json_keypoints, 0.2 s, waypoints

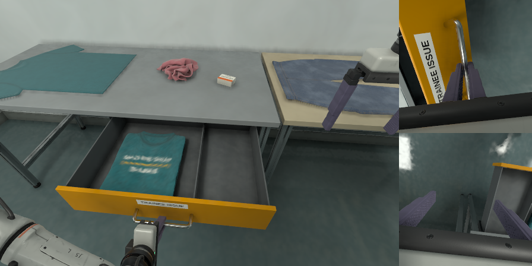R 529 -325 370, 0 0 -100, 0 100 0, 128. L 396 152 41, 75 0 -66, -66 0 -75, 12. Base. Head 6 43. Camera 153 8 666, 73 7 -68, 10 -100 0
{"right": {"points": [529.5, -325.2, 490.4, 529.4, -399.2, 370.4, 529.5, -251.2, 370.4]}, "left": {"points": [305.8, 152.4, 121.0, 385.0, 152.4, 29.5, 406.0, 152.5, 53.2]}, "base": [0.0, 0.0, 0.000], "head": [0.099, 0.750]}

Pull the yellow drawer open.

{"right": {"points": [529.4, -325.2, 490.6, 529.3, -399.2, 370.6, 529.4, -251.2, 370.6]}, "left": {"points": [295.5, 152.5, 120.5, 378.0, 152.4, 32.8, 391.7, 152.4, 48.0]}, "base": [0.1, 0.0, 0.000], "head": [0.097, 0.750]}
